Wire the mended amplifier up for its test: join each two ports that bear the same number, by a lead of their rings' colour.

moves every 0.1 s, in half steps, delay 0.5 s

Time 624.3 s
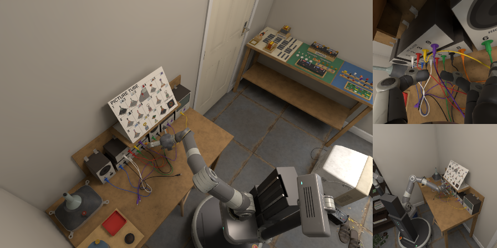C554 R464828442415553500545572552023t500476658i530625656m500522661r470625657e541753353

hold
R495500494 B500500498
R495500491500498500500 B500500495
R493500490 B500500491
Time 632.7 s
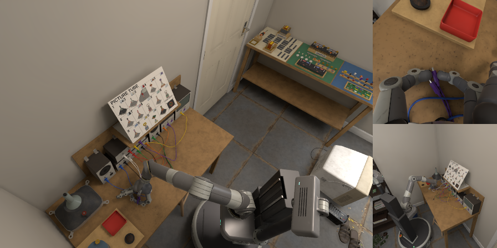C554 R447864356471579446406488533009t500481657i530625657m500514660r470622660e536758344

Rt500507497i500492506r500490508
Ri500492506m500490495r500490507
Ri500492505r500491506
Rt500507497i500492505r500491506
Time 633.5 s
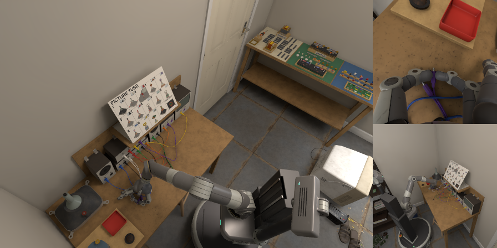C554 R447864356470579446406487533005t500483657i530613666m500511659r470617664e536758344

R501498477499492496500i500496502
R501498469497484497500i500496502m500488494r500492505
R500500465497482497500r500492505
R501502466497482497500r500492505
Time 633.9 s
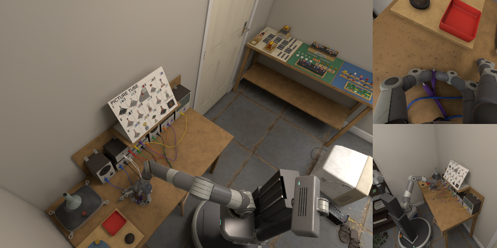C554 R447863356470579446406486533004t500483658i530603672m500511660r470616664e536758344

R501506472497488497500i500499500r500492505
R501506483
R502506490
R502506493499498496500
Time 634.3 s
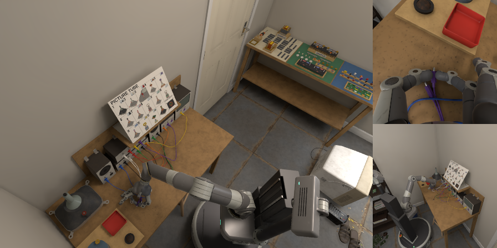C554 R447863352473579445405487527004t500483658i530597676m500511660r470612667e537757343

hold
hold
hold
R500500500500500500500
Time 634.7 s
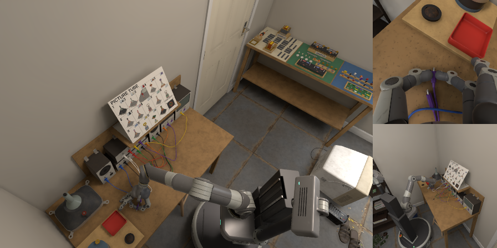C554 R447863346477579443403486520004t500483658i530594676m500511660r470611668e536758343

hold
Rr500492505
Rr500492505
hold
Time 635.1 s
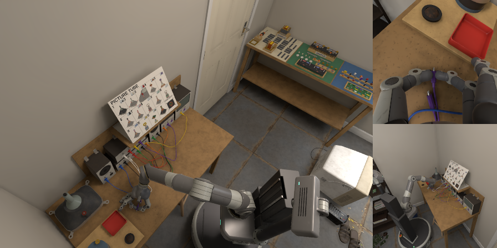C554 R447863346477579443403486520004t500483658i530594676m500511660r470611668e536758342

hold
R500500500500500500500
Rr500494503
hold
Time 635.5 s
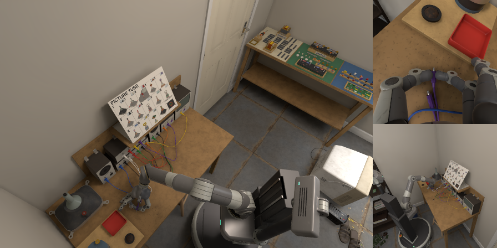C554 R447863346476579444403485520004t500483658i530594676m500511660r470607670e537757342

hold
R500500500500500500500r500494503
hold
Rr500493503
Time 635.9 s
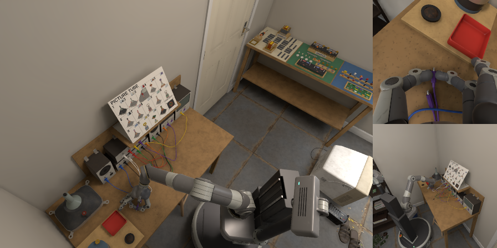C554 R447862346475579444403484520004t500483658i530594676m500511660r470606671e537757342

hold
Rt500507497m500490495
Rt500503499m500496498r500499501
Rt500499500m500501500r500501500
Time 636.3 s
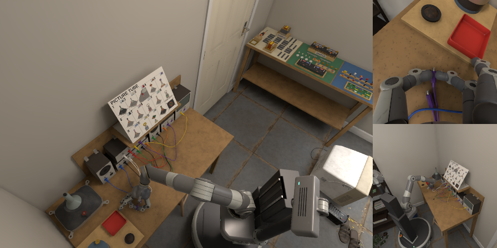C554 R447862346474579444404483520004t500483658i530594676m500511660r470603672e537757342

Rt500498500m500502500
Rt500496500m500504500
Rt500495500m500505500
Rt500494500i500513494m500509500r500507496
Rt500497500i500520489r500508495
Ri500523486r500521485
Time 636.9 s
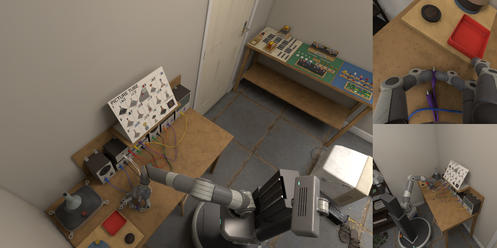C554 R447862346474579444404483520004t500483658i530594676m500511660r470602673e538756342

Ri500515489r500517487
Ri500511491r500511491
hold
Ri500506494r500502499
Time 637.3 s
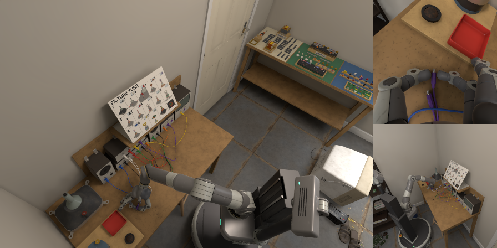C554 R447862346474579444404483520014t500478658i530597675m500516660r470604672e538756342

R501504501499500496500i500503497
R504508502496500493500i500503497
R504508507497504494500i500506495
R504502513499510496500r500501498
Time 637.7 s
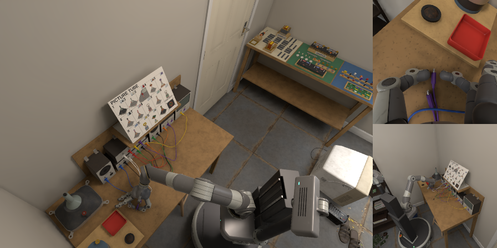C554 R447862346475579444403484520021t500477658i530619662m500521660r470622659e537757342

R505502517500512500500i500508493
R504504516500512500500i500503497r500503497
R502506511500508500500r500503497
R501508504r500503497
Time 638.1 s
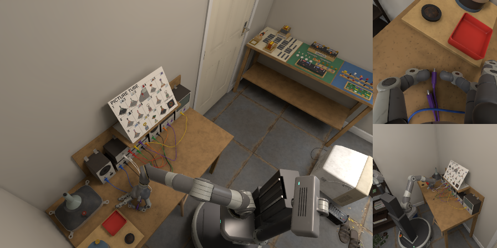C554 R447863346477579443403487521021t500477658i530618663m500521660r470624658e536758343

Rt500499500r500503497
Rr500501499
hold
Rr500502498
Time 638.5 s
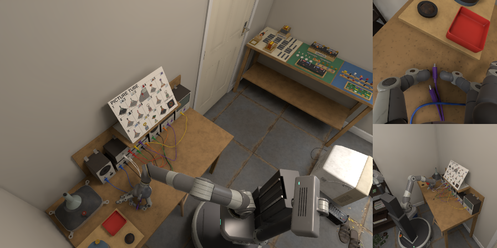C554 R448863349474579445405488529020t500477658i530625657m500521660r470621661e537757343

Rt500501501m500497499r500506494
Rt500504501m500494500r500505495
Rr500505496
Rm500495500
Rt500503501m500495500
Rm500495500
Rt500503501m500495500
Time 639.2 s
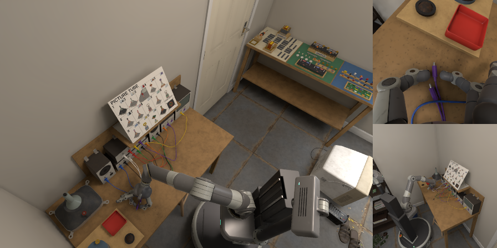C554 R448864350473579445405488530020t500478657i530625657m500521660r470620661e537757343

Rt500503501m500495500
Rt500501499m500496497
Rt500509494i500495504m500483488r500499501
Rt500517488i500493506m500472478r500495504
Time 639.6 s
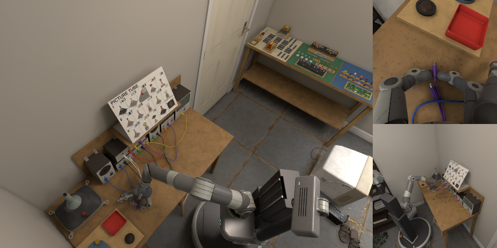C554 R448864350473579445405488530009t500481657i530625657m500514660r470623659e537757343

Rt500521486i500492506m500467474r500491507
Ri500492506r500491507
Rt500523485i500492506m500466473
Ri500492505r500492506
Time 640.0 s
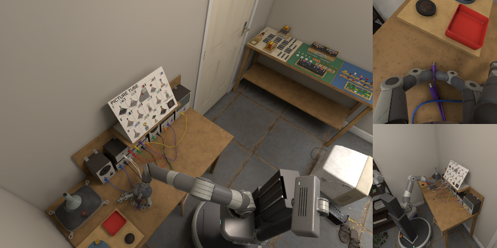C554 R448864350473579445405488530004t500483658i530625657m500511661r470623658e537757343

Rt500523484i500492505
R499508499i500492505m500466472r500492506
Ri500505497r500503497
Ri500517487r500513489
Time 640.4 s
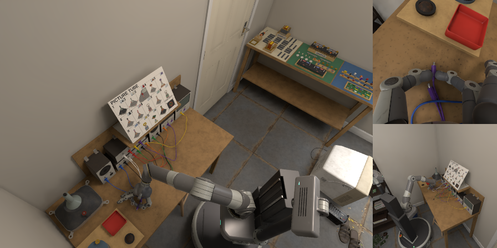C554 R448864350473579445405488530004t500483658i530616664m500510660r470619662e537757343

Ri500518486r500518483
Ri500513490r500511490
Rr500501499
Ri500503498r500494506
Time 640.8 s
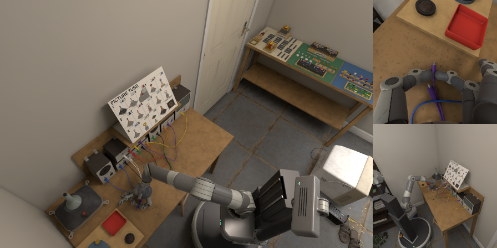C554 R448863350472579445405487530004t500483658i530606670m500510661r470617664e538756343

Rr500494506
hold
hold
hold
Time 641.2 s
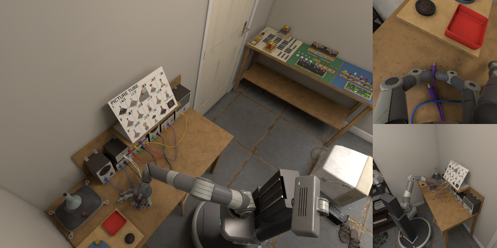C554 R448864350472579445405488530004t500483658i530622659m500510661r470630651e537757343

R500502497
R502494496
R502480493500502500500
R503462492499504501500
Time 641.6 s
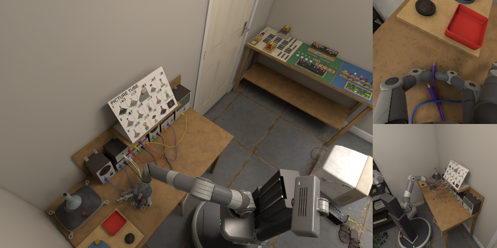C554 R448864350473579445405488530004t500483658i530627655m500510661r470626656e537757343

R503448489496506501500
R503436489496508501500
R503424489494512503500
R503414486493514504500e549462488
R502408485490516504500e553462487
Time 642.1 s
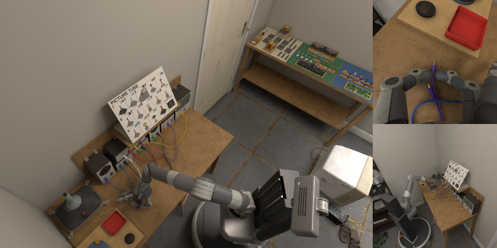C554 R448863350473579445405488530004t500483658i530627655m500510661r470625656e539755342

R501408483488518505500
R501408486490520507500
R501408486490520507500
R502408485490518507500
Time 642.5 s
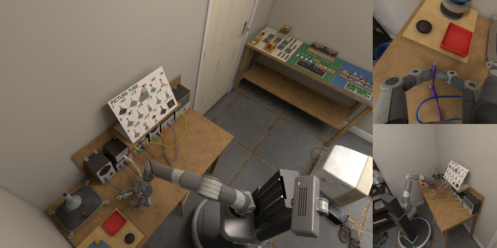C554 R449848347468577445408488537004t500483658i530627655m500510661r470625656e547748341

R502408485490518509500
R502408485490518509500
R502408485490518509500
R499408484491518508500
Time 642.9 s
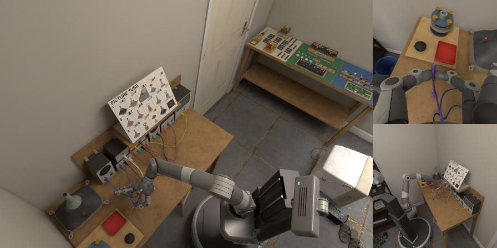C554 R449827344457571444415488551004t500483658i530627655m500510661r470625656e559740340

R501408483491520508500
R501408483491520511500
R502408485492518512500
R501406486492518512500
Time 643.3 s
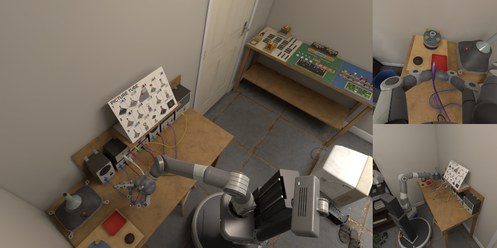C554 R449807341444564446424487564004t500483658i530627655m500510661r470625656e574733341

R501406486494520511500
R501408483494520511500
R501408483494520511500
R502408485494518511500
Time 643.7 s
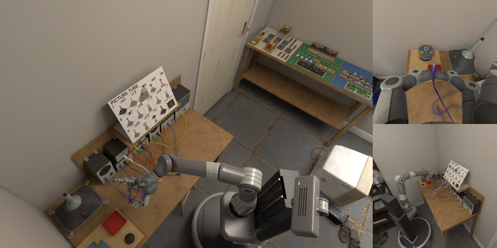C554 R449789338434557451434487574004t500483658i530627655m500510661r470625656e589728345

R502406485494518511500
R501408486494520511500
R501408486497520511500
R501408486497518511500
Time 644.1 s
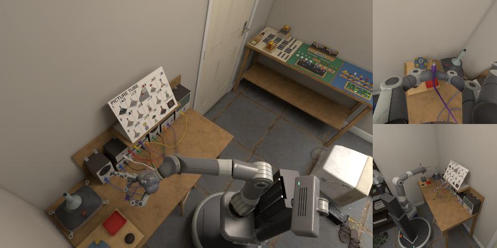C554 R449768335423548458446486583004t500483658i530627655m500510661r470625656e601727351

R501406486497516511500
R499406487497516508500
R500406489497516508500
R500408489498514507500
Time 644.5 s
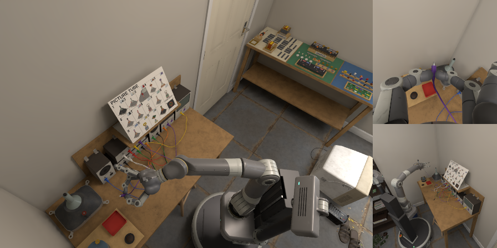C554 R449747332414540468460487591004t500483658i530627655m500510661r470625656e608727353

R500410492498512507500
R500420494500510506500
R500432497501506504500
R499446499500504503500
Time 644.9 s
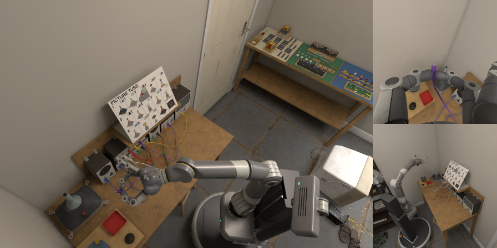C554 R449724329407532480475486596004t500483658i530627655m500510661r470625656e609726351

R499458499
R499470499
R500482500
R500492500
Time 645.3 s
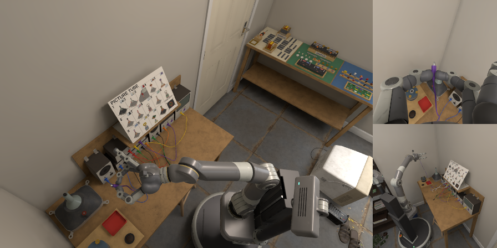C554 R449704327404527489485486598003t500483658i530626655m500510661r470625656e604726348

hold
hold
hold
hold
